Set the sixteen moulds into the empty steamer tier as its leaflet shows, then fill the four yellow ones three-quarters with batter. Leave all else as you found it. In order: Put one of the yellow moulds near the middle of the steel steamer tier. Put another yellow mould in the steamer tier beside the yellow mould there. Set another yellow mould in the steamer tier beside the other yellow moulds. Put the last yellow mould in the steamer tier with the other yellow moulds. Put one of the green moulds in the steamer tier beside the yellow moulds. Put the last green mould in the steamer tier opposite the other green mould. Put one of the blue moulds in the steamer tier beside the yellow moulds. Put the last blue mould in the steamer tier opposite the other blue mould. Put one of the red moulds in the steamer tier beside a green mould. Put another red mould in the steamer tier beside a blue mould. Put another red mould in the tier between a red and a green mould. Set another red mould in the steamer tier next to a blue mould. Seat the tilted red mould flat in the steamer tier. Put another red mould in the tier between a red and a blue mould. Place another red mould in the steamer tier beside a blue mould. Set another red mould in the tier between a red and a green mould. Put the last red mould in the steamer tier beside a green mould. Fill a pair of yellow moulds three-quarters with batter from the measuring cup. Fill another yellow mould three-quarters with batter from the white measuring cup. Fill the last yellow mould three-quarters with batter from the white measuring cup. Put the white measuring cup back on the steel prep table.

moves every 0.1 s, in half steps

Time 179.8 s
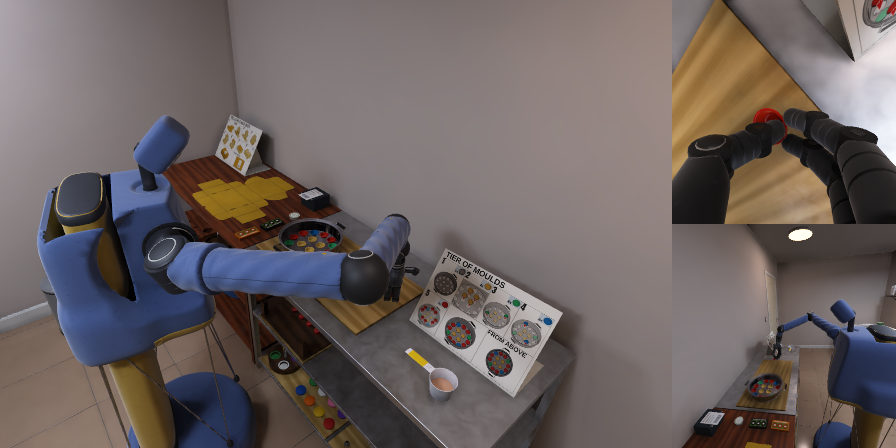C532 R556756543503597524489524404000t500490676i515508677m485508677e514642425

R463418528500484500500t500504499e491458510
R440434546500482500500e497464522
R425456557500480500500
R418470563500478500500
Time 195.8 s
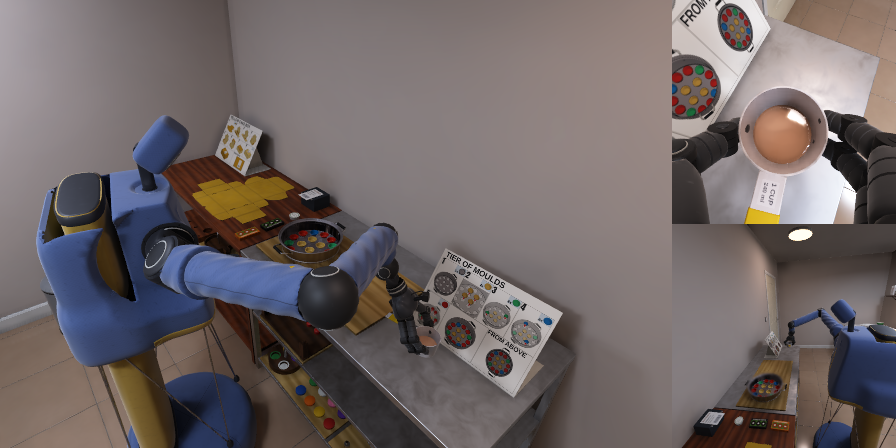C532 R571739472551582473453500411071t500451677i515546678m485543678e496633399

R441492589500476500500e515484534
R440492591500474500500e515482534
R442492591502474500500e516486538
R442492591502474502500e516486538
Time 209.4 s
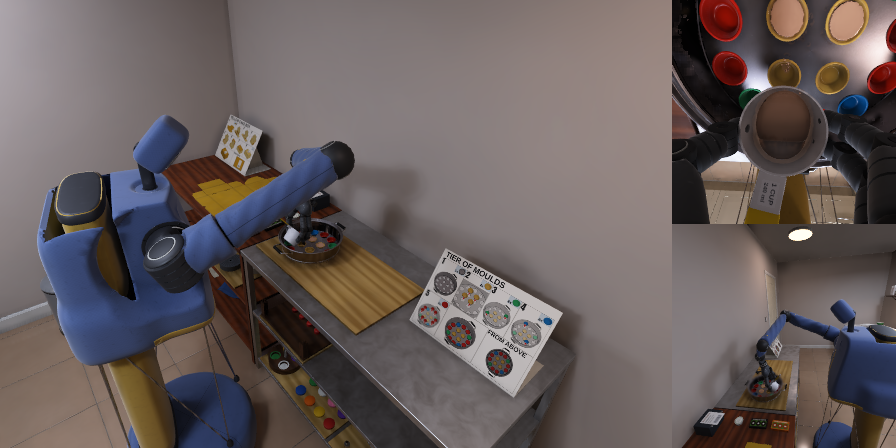C532 R458750630477596481564500423071t500451677i515545678m485543678e498626546

R499500504492500506500
R498498502495500505500
R498498502497500503500
R500498502498500502500
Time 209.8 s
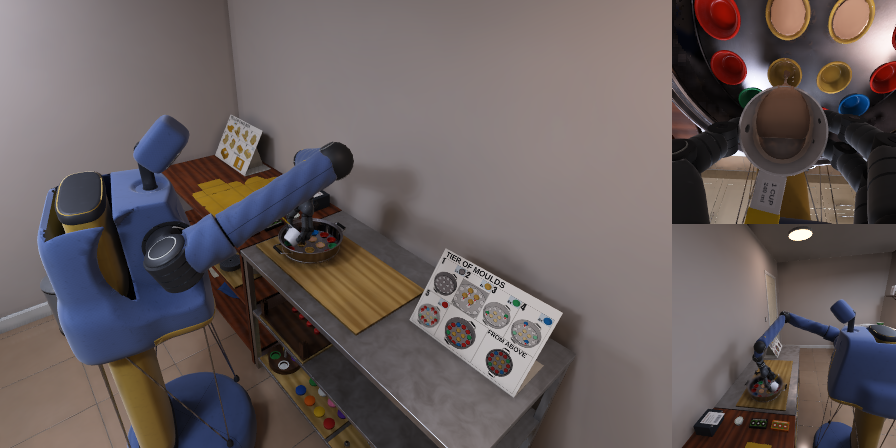C532 R458751631473594477564500423071t500451677i515545678m485543678e497627548

R500498502498500502500
R500498502498500502500
hold
R498498500500500502500
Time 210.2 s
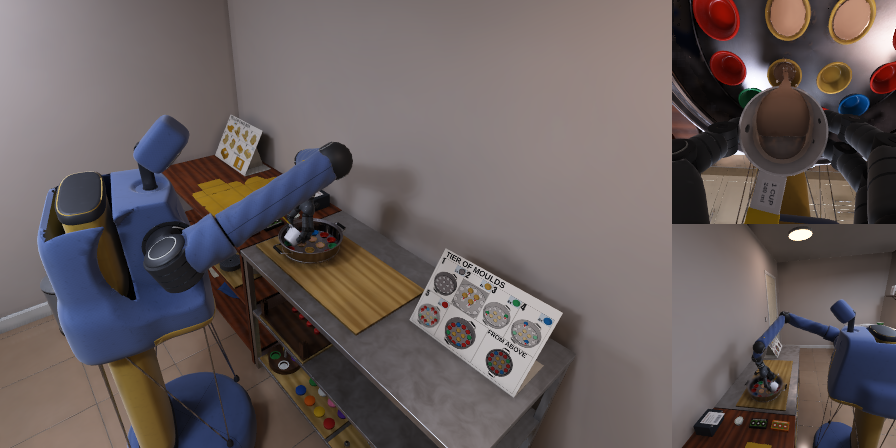C532 R458751631472593476564500423071t500451677i515545678m485543678e497628549

hold
hold
R498498502498500502500
hold
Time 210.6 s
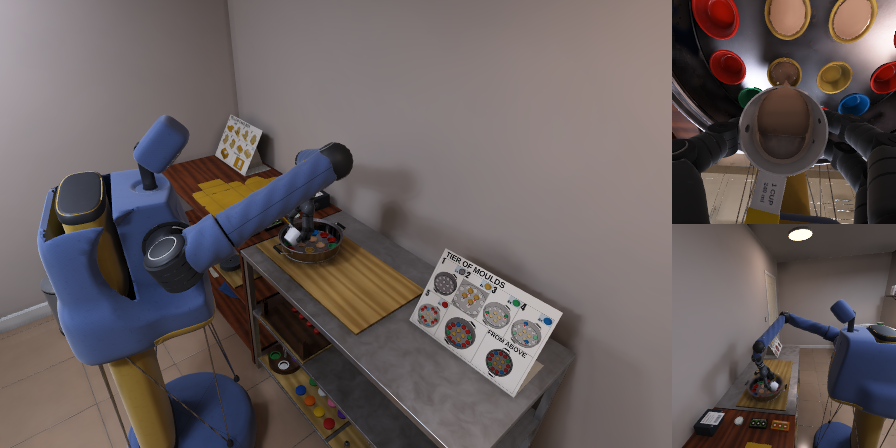C532 R458751631471592475564500423071t500451677i515545678m485543678e497628549

hold
hold
R498496500503500497500
R495496497509500490500
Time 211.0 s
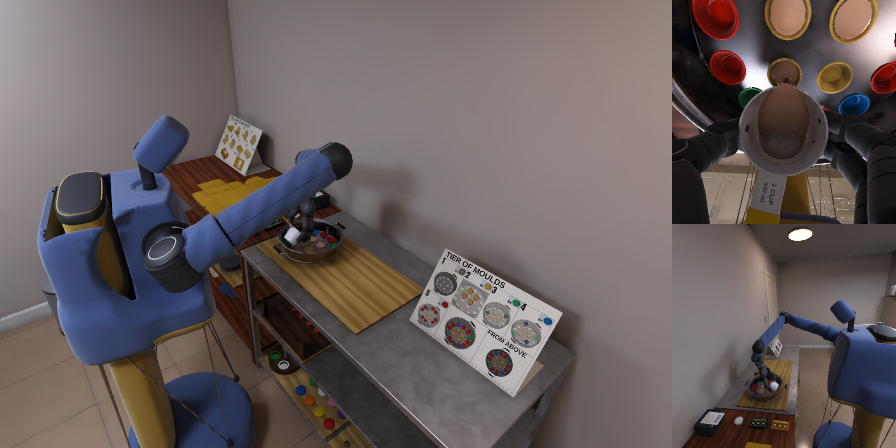C532 R458751631471593476564500423071t500451677i515545678m485543678e497628549

R491492494514500483500
R489492493517500481500
R493494494514500483500e505480477
R506496485509500490500e507486477
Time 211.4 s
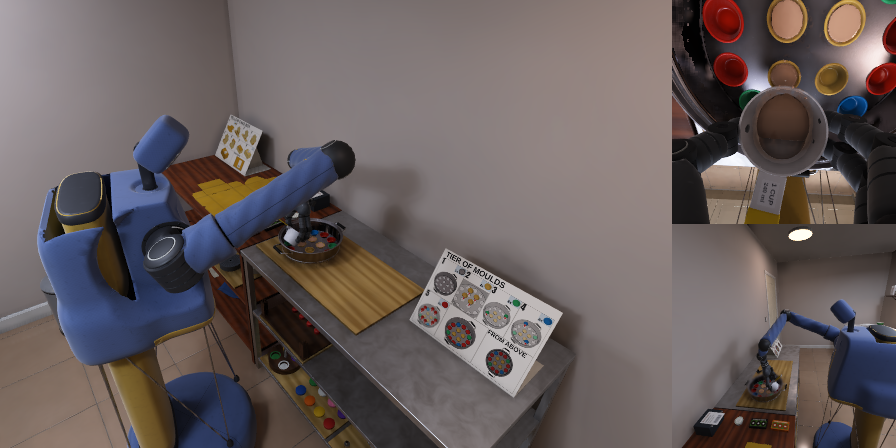C532 R457750630484598486564500423071t500451677i515545678m485543678e498624543

R520496474502500498500e515494471
R530498466497500503500
R536498461494500507500
R533500464491500512500
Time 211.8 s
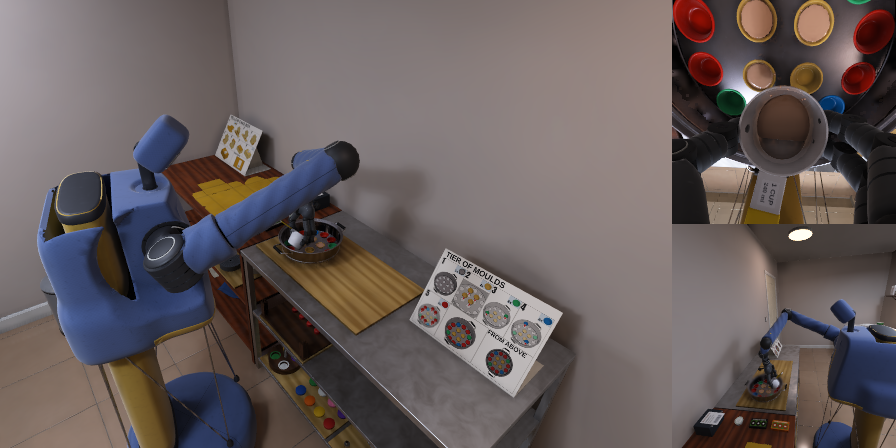C532 R464750622482597485564500423071t500451677i515545678m485543678e502622536

R527500473489500512500
R515500487492500508500
R503498497
R498496500498500500500
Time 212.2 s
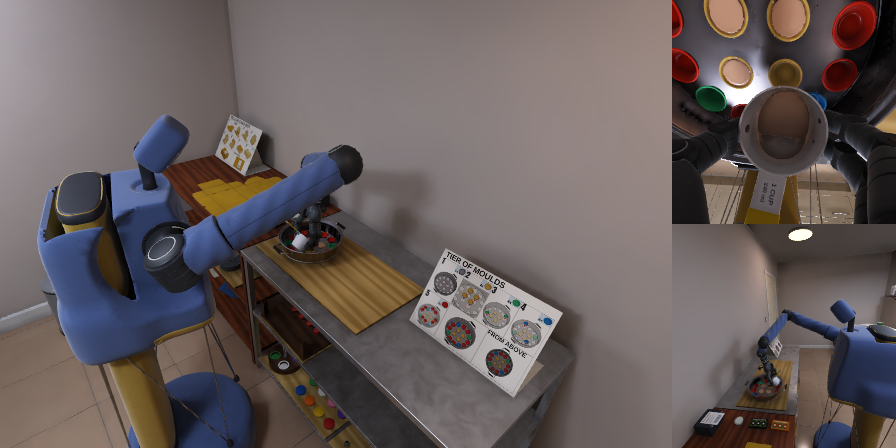C532 R468750618476595481564501423071t500451677i515545678m485543678e504624534

hold
R496498501
hold
R498498502
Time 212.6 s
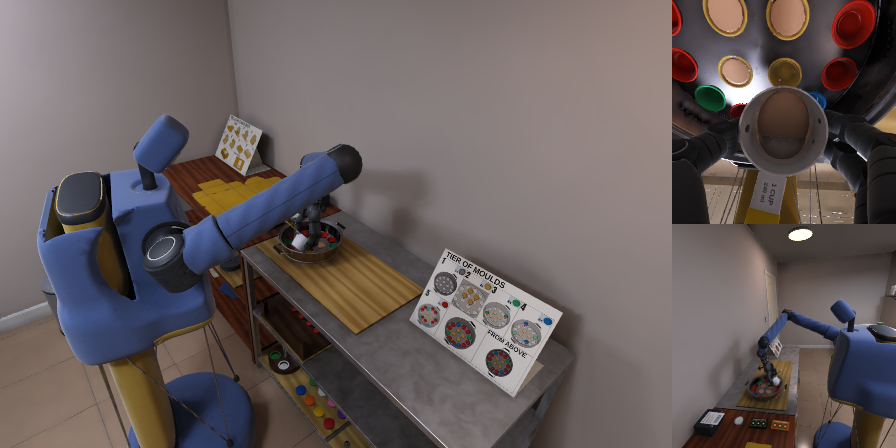C532 R467750618476595480564500423071t500451677i515545678m485543678e503624535

R502500502495500505500
R503502505491500510500
R501502506491500510500
R500500502492500506500
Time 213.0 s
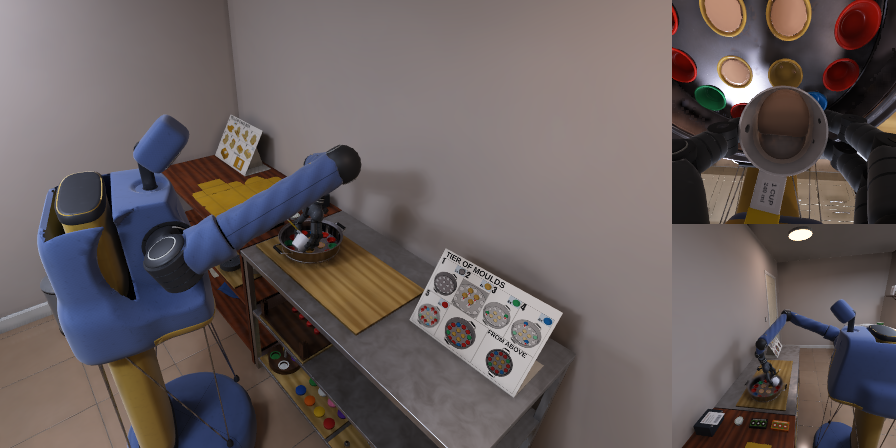C532 R468751619471593476564500423071t500451677i515545678m485543678e503626538

R500498500495500503500
R498498502497500503500
R498498502
R498498502498500502500
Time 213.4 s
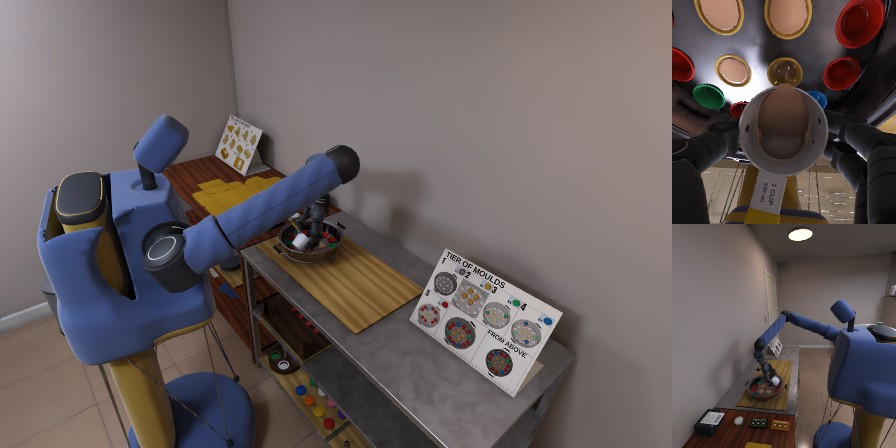C532 R468751619468591473564500423071t500451677i515545678m485543678e502626540

R500498502
R500498502498500502500
hold
hold
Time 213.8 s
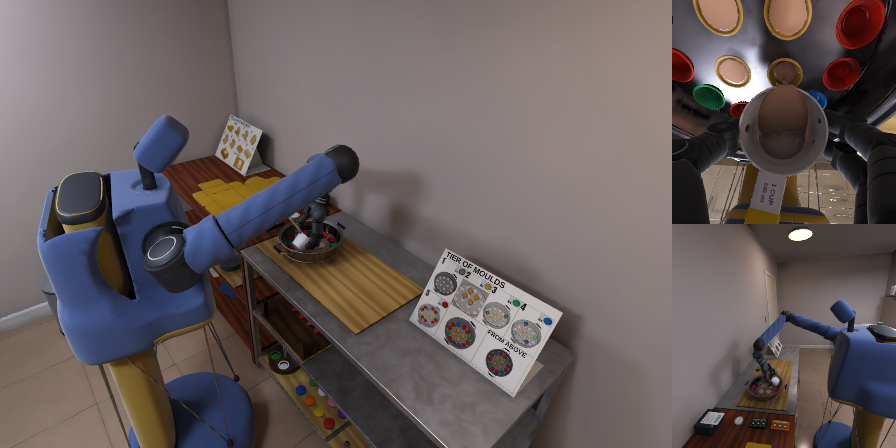C532 R468751619467590472564500423071t500451677i515545678m485543678e501627541

hold
R498498502
R498498502500500502500
hold
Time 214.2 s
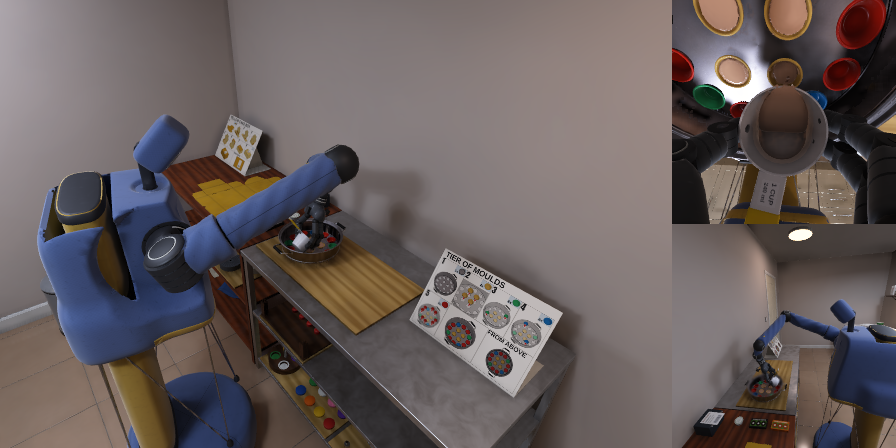C532 R468751619467590472564500423071t500451677i515545678m485543678e502627541

hold
R496498499503500497500
R493494496509500488500
R489490493515500479500
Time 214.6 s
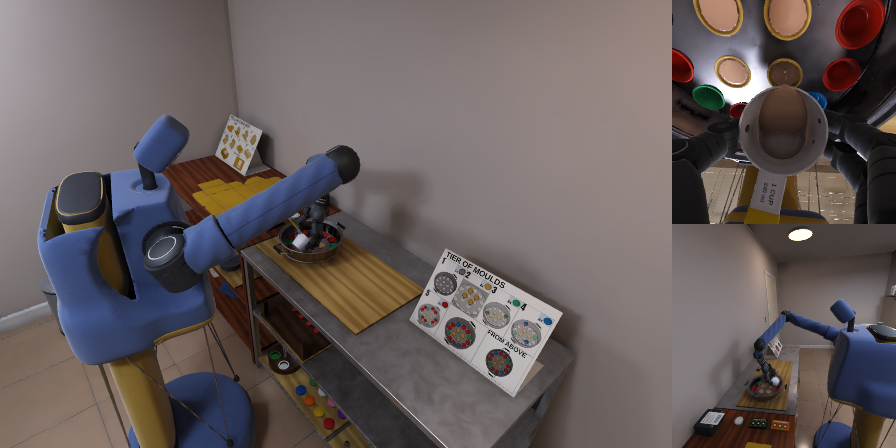C532 R468751619470592475564500423071t500451677i515545678m485543678e502626538

R489486493520500476500
R491480494519500478500
R492468498517500481500
R494460499516500483500
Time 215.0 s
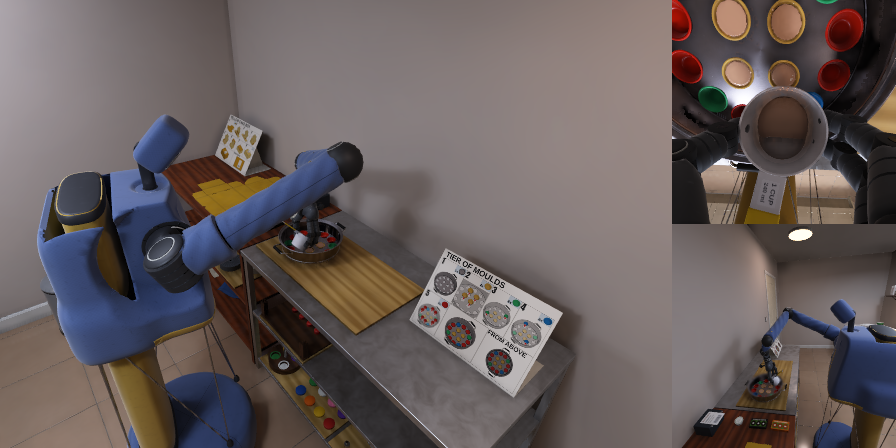C532 R467747618486598488564500423071t500451677i515545678m485543678e504620530

R494456499516500483500
R494454499517500481500
R490456500517500479500
R484462498517500479500e482458480
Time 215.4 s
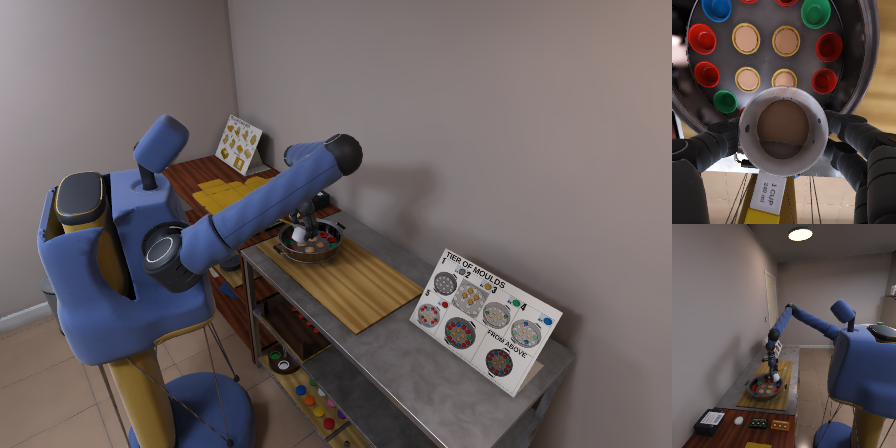C532 R467738618500600500564500423071t500451677i515545678m485543678e502611523

R474468496517500479500
R466476496517500479500
R460486497517500479500
R454496496517500479500
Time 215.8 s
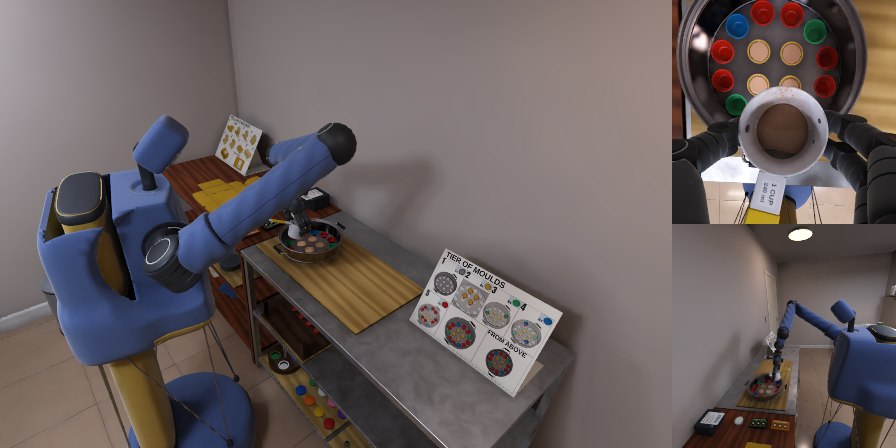C532 R461733617516598514564500423071t500451677i515545678m485543678e497603522

R454500496515500481500
R460500495511500486500
R476500497506498493500
hold
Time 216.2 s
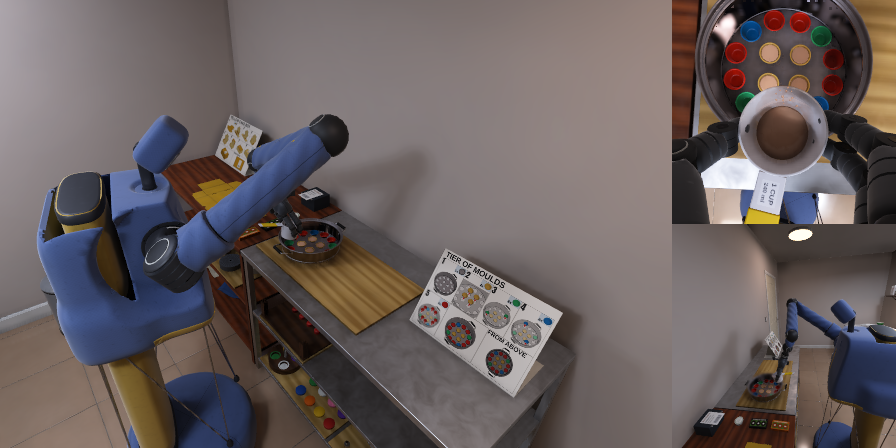C532 R453733617526594522565500424071t500451677i515545678m485543678e492600528

hold
hold
hold
hold
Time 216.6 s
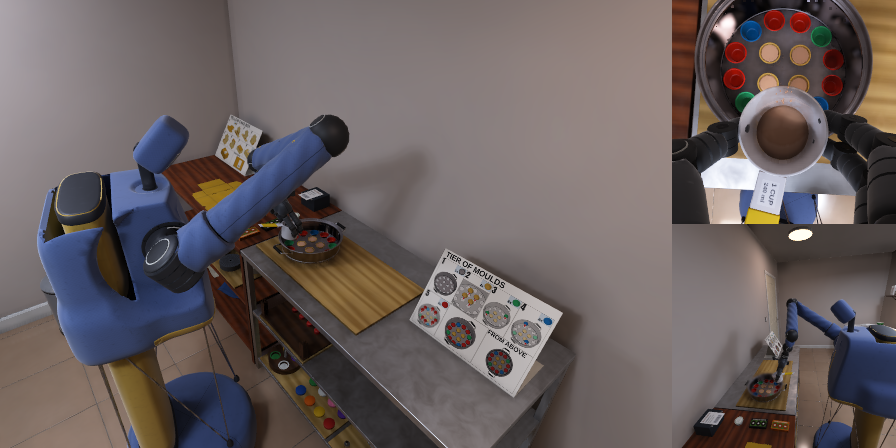C532 R453733617526594522565500424071t500451677i515545678m485543678e492600528

R495498503
hold
hold
R513498480502504498500
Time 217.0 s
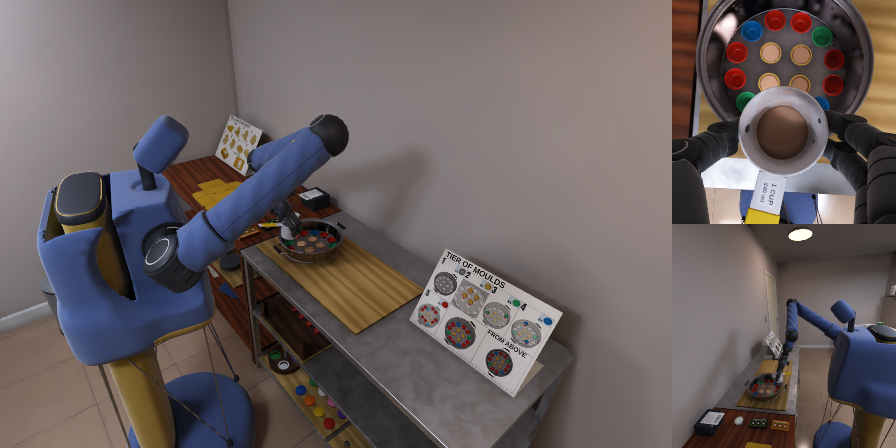C532 R453733617526594522565500424071t500451677i515545678m485543678e492600528

R530498458503508497500e515496460
R545496438503512495500e521494443
R553496430503514495500e525496434
R559498423503516495500e525498426
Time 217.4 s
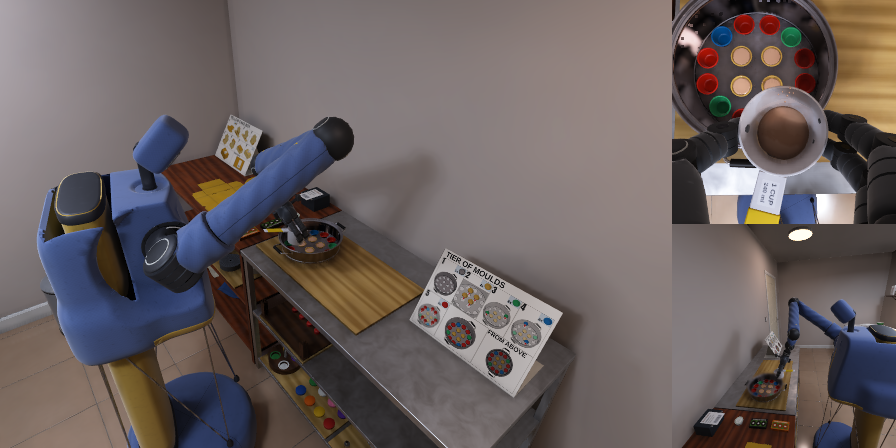C532 R463733605531593522558500419071t500451677i515545678m485543678e496598516

R561498420504518493500e523498425
R559498419504520491500e521500427
R559496419502520490500e518500428
R559496419502520490500e516500428
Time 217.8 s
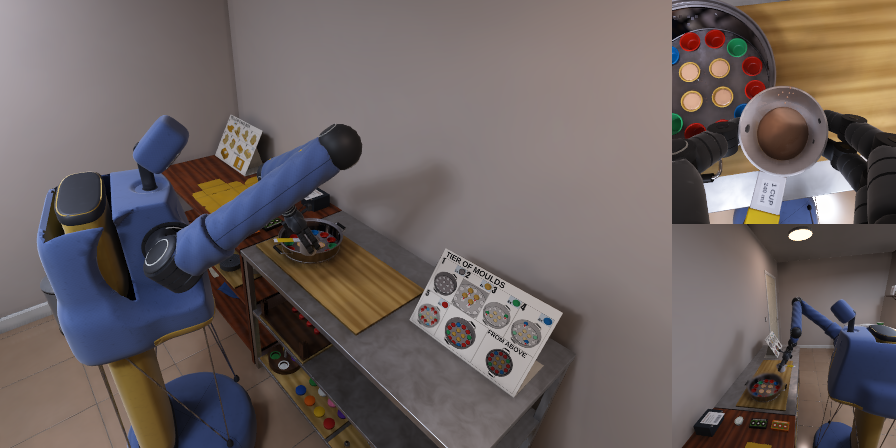C532 R476733587538590521547501412071t500451677i515545678m485543678e500598500

R561496420502520490500e514500427
R559498421502522490500e511502433
R559498419502522490500e509504432
R559500421502522490500e508506438
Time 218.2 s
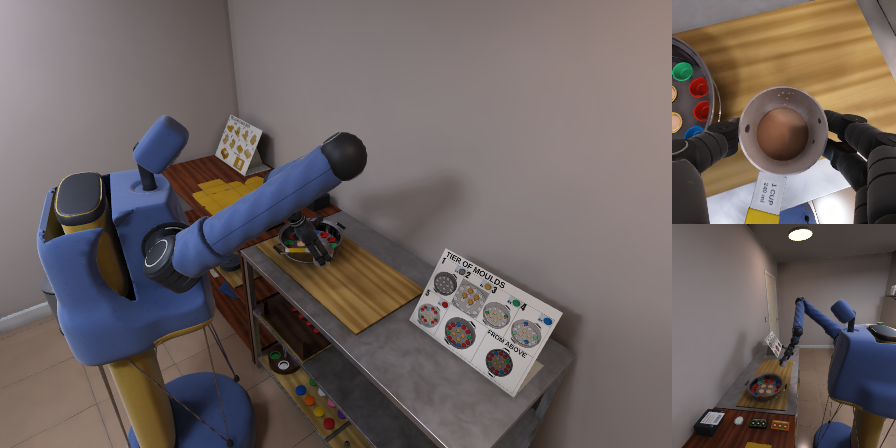C532 R491733569547587517532501405071t500451677i515545678m485543678e503598484

R559500421501522488500e493486451
R561500422501522488500e480474461
R559500421500524490500e490486455
R559502419500524492500e506510440
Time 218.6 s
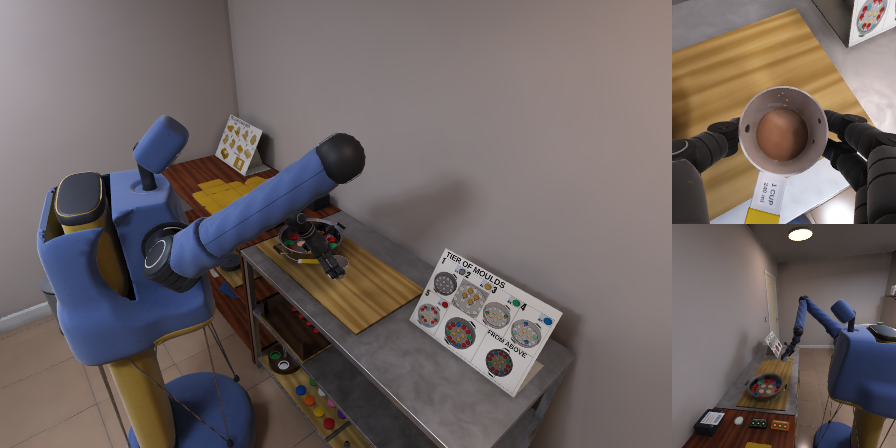C532 R504734551555583509516501401071t500451677i515545678m485543678e501594473

R561506420499524496500e511522427
R563506422498524500500e510526420
R563504422498524500500e508526420
R560504424498524498500e506526421
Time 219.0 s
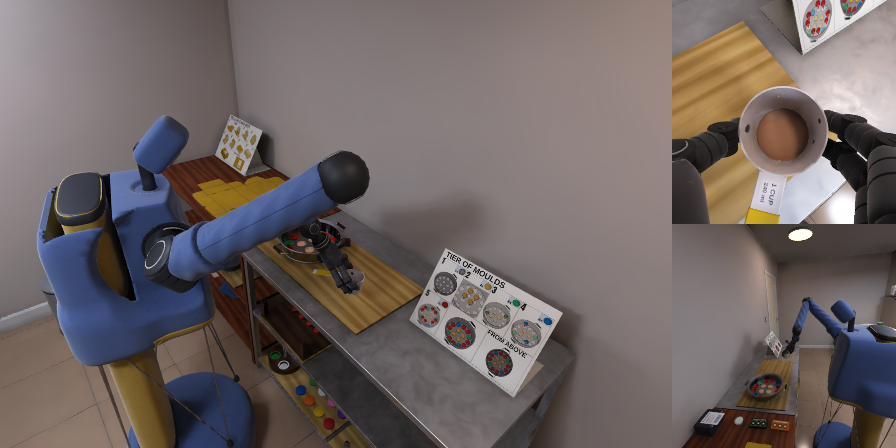C532 R519736532557582499498500400071t500451677i515545678m485543678e502599455

R559504423498522498500e502530420
R561504422498522498500e500532420
R561504422498524498500e501532424
R563506422500524500500e496532425
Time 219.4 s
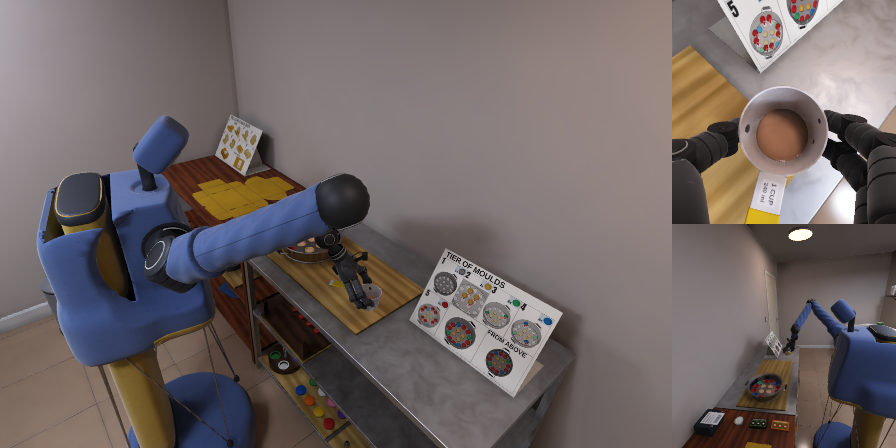C532 R533737514556582489481500402071t500451677i515545678m485543678e502605438

R561506422500522500500e492530428
R561504422498522498500
R563502422498522498500
R563504422498522498500
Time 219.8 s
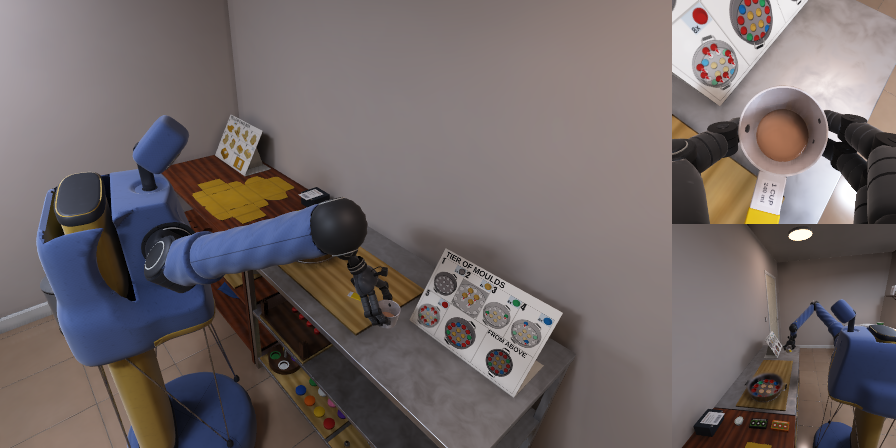C532 R547739496553582480465500406071t500451677i515545678m485543678e499612423

R561504422500520498500e494550437
R561504420498520498500
R561504420498520498500
R563504422500518498500
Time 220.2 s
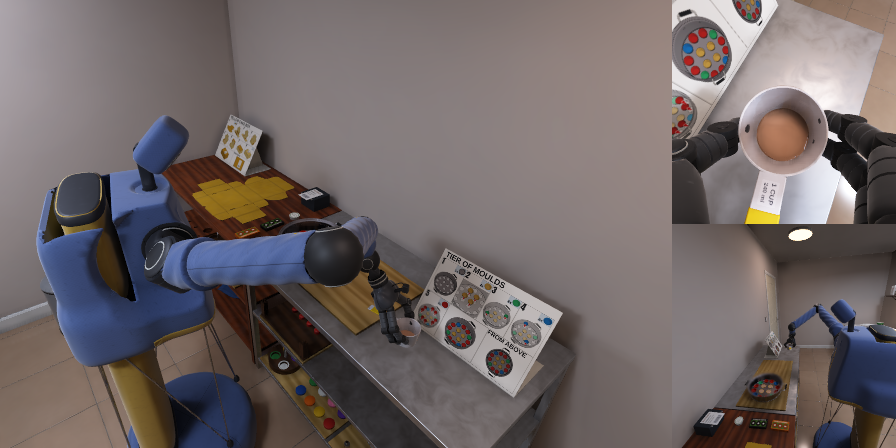C532 R561741478550582472451500413071t500451677i515545678m485543678e497620410

R562504424500518500500e490530461
R563506422498518500500e493526468
R560508425498516498500e495530470
R558522425498514498500e499540469
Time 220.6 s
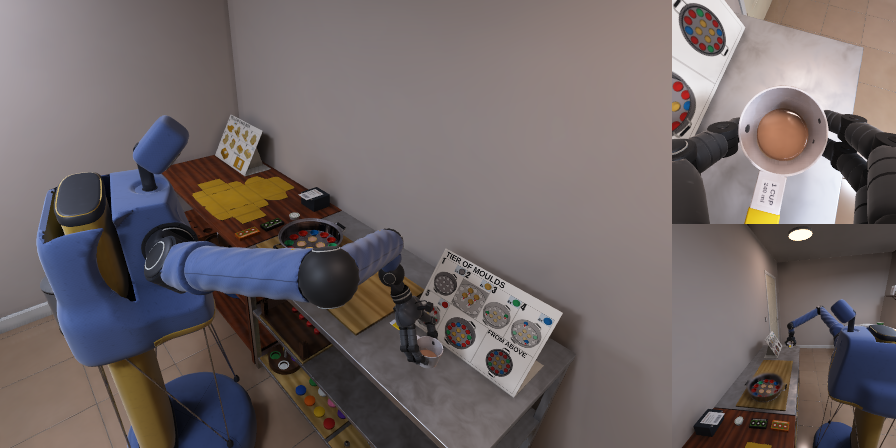C532 R574744460545582466440500420071t500451677i515545678m485543678e495626402

R552536432498510498500
R537552453498506498500e509558477
R520558474e512574476
R508548492500500498500e510566482
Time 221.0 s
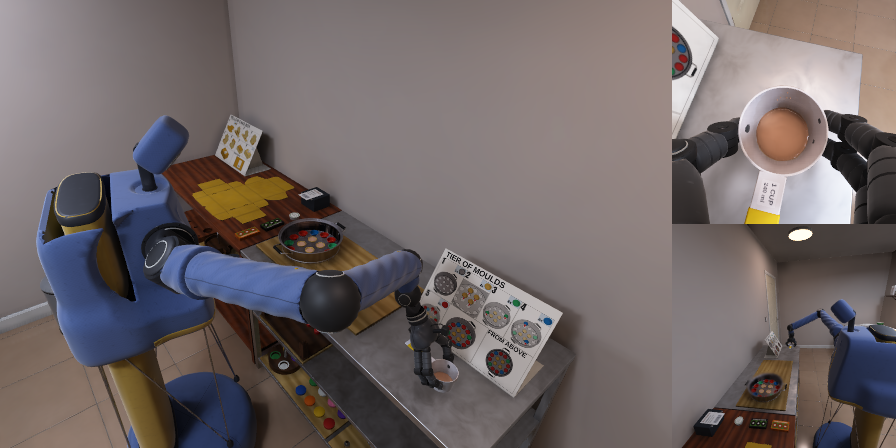C532 R583755449543582463436499424071t500451677i515545678m485543678e497638398

R500534500e508542492
R497522503e506520499
R495514503
R496510501
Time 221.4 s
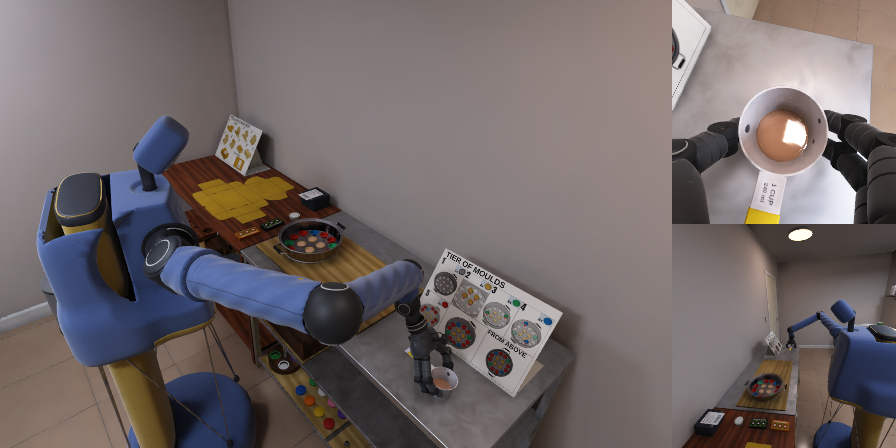C532 R584762449544582463436500424071t500451677i515545678m485543678e498643397

R498508502
R498504502
hold
hold
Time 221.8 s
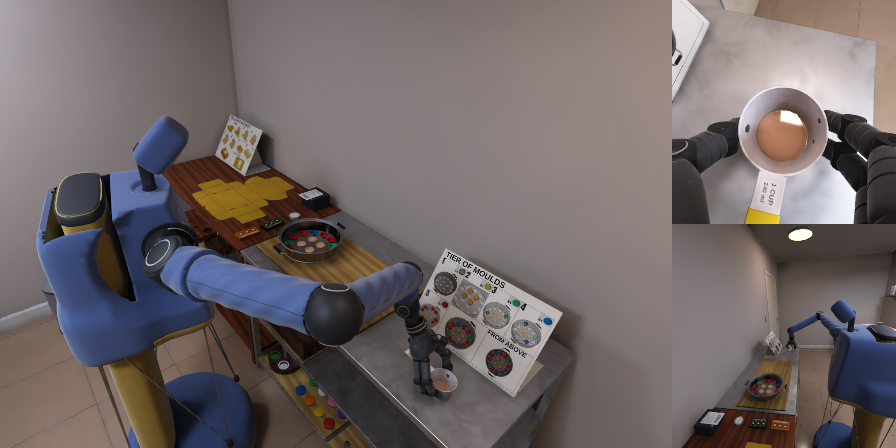C532 R584763449544582463436500423071t500451677i515545678m485543678e498644397

hold
Rt500505500i500496500m500496500
Rt500499500i500499500m500499500
Rt500498500i500502500m500502500
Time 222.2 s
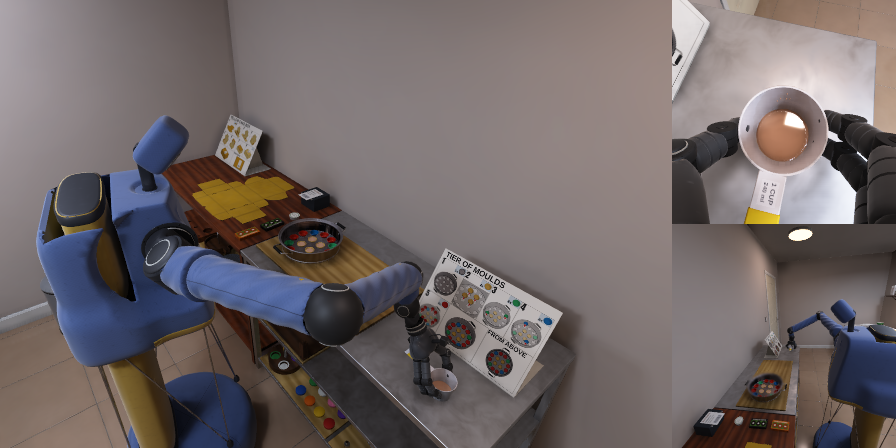C532 R584763449544582463436500423072t500450677i515546678m485544678e498644397

Rt500498500i500503500m500503500
Rt500497500i500504500m500504500
Rt500493500i500508500m500510500
Rt500489500i500513500m500515500
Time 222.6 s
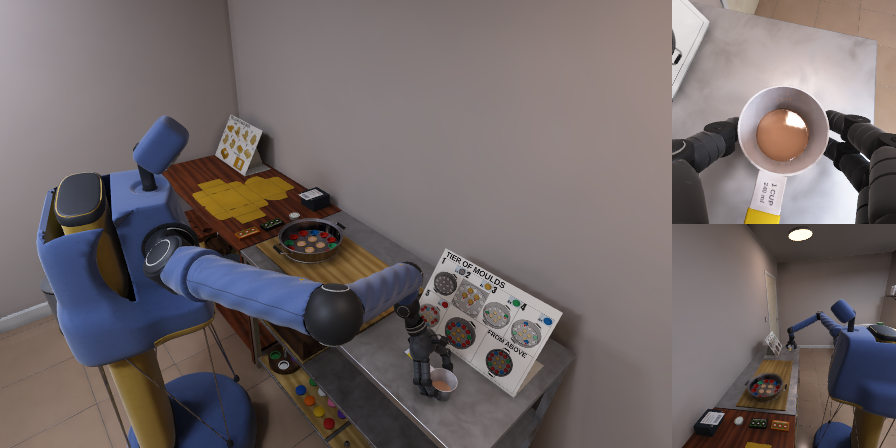C532 R584763449544582463436500423081t500446677i515550678m485549678e498644397

hold
Ri500506500
hold
hold
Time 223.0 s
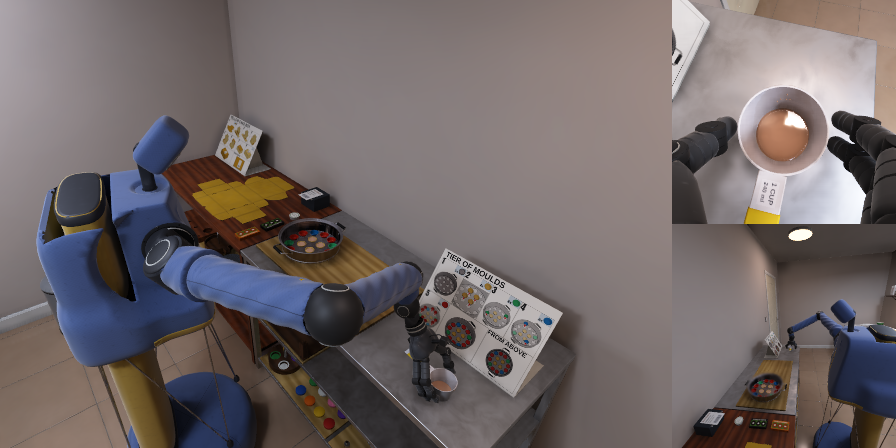C532 R584763449544582463436500423100t500438677i515560678m485560678e498644397

hold
R498488502
R495474503
R490456506
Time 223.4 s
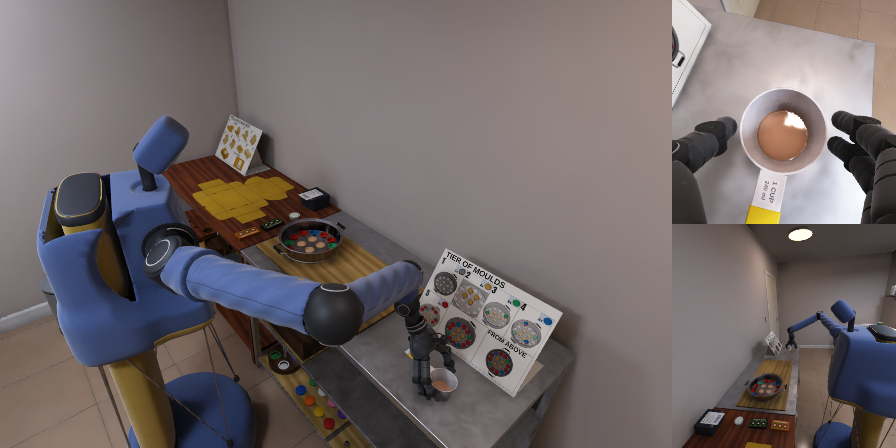C532 R583761449544582463436500423101t500438677i515560678m485561678e498643397

R485440511
R480424516e489474495
R475416521e488466499
R472414522e488456508
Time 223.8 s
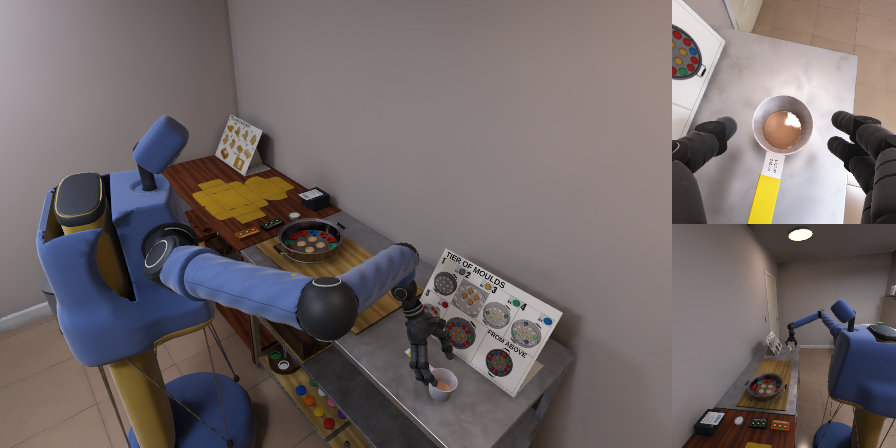C532 R580746452544582464436501423101t500438677i515560678m485561678e495637395

R470420524e486442515
R475432521e487438520
R478448516e490450518
R486466509e493470511
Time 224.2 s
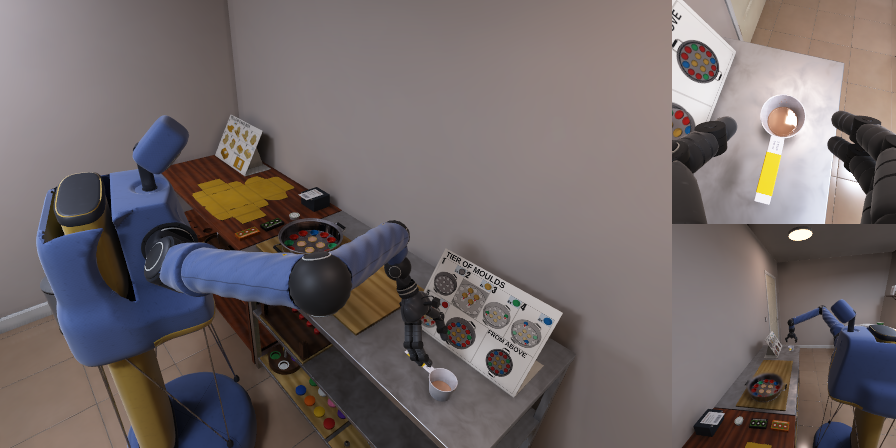C532 R575732456544582463436500423101t500438677i515560678m485561678e492624398

R493484505
hold
hold
hold
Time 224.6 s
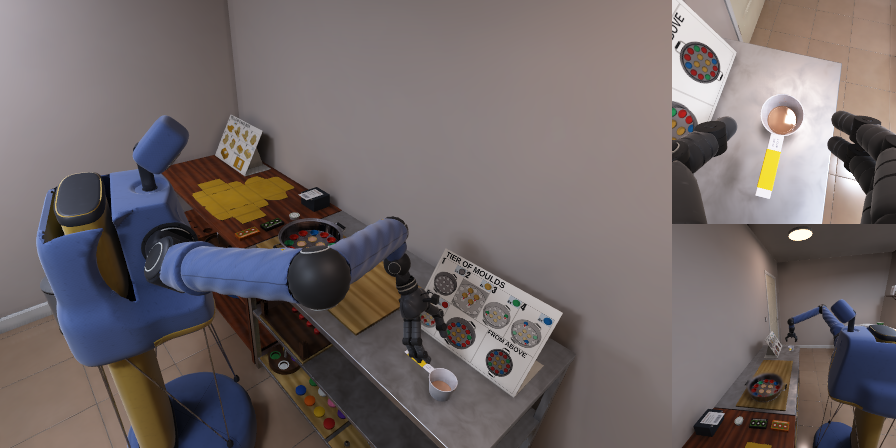C532 R574731457544582463436500423101t500438677i515560678m485561678e491623399

hold
R498494502
hold
R498496502
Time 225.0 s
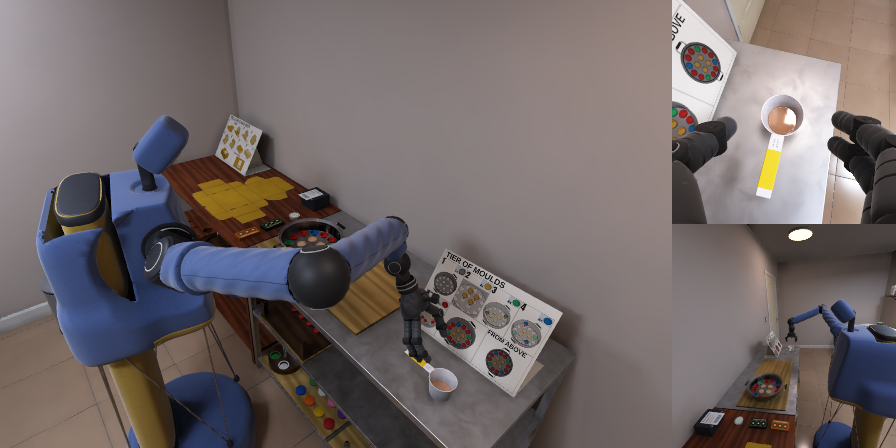C532 R574730457544582463436500423101t500438677i515560678m485561678e491622399

hold
hold
hold
hold
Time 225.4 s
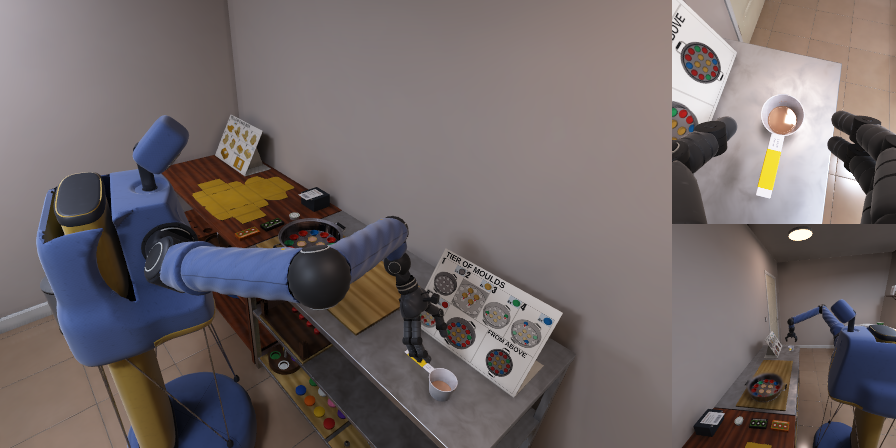C532 R574730457544582463436500423101t500438677i515560678m485561678e491622399

hold
hold
hold
hold
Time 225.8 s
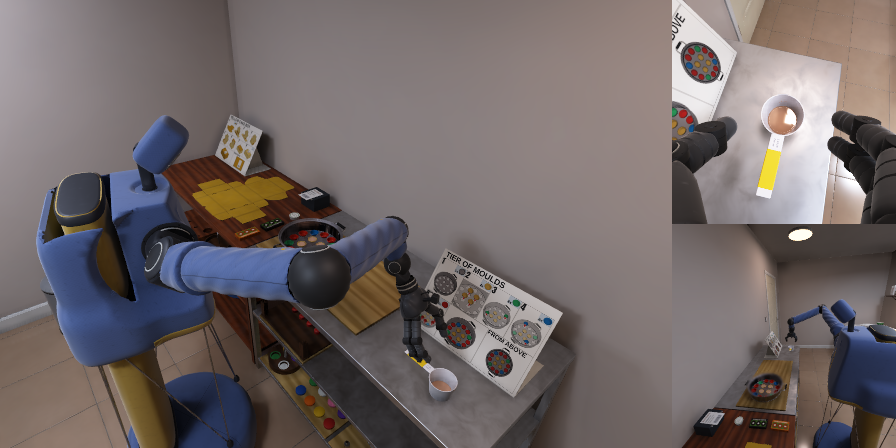C532 R574730457544582463436500423101t500438677i515560678m485561678e491622399

hold
hold
hold
hold
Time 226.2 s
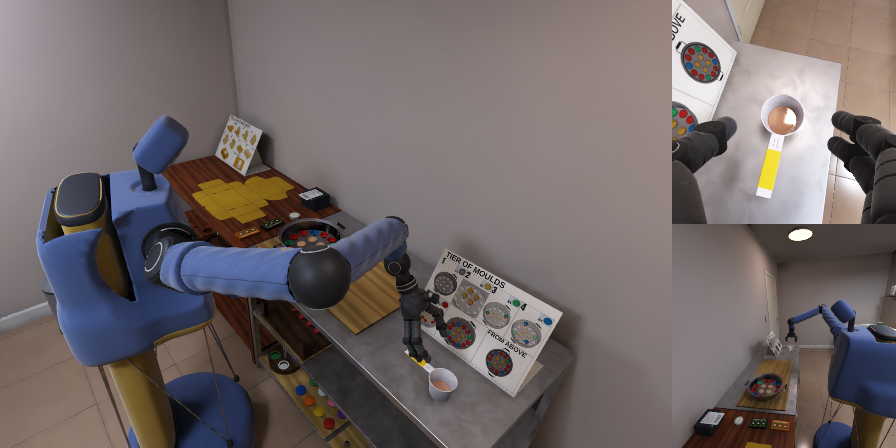C532 R574730457544582463436500423101t500438677i515560678m485561678e491622399

hold
hold
hold
hold
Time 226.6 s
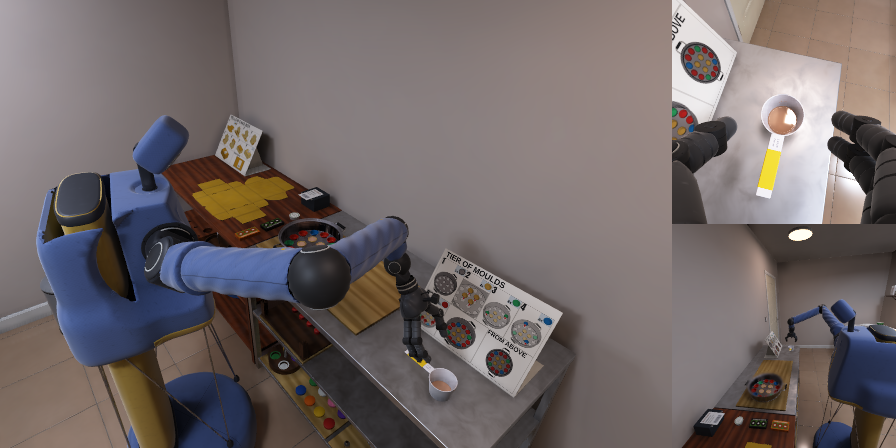C532 R574730457544582463436500423101t500438677i515560678m485561678e491622399

done
